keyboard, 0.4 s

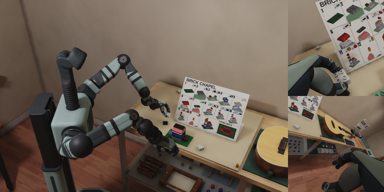R 81 1002 959, -1 100 -1, 100 1 9, 45, tips 12 10 104, 19 68 105, 5 68 105, -8 34 55. L 124 1238 1538, 46 87 -20, -43 1 -90, 26, tips 13 -19 104, 20 -57 105, 6 -58 105, -8 -35 47. Base. Camera 1335, -1 58 81, 100 2 0

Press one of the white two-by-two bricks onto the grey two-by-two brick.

R> s1 L> d5 f3 s84 e5 x15
